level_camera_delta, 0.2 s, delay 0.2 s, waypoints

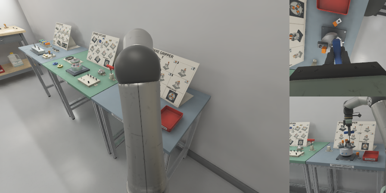R -22 387 629, 0 100 0, -42 0 -91, 17. Camera 606, 0 61 79, 100 0 0

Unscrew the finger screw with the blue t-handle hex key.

R500502500500401500491
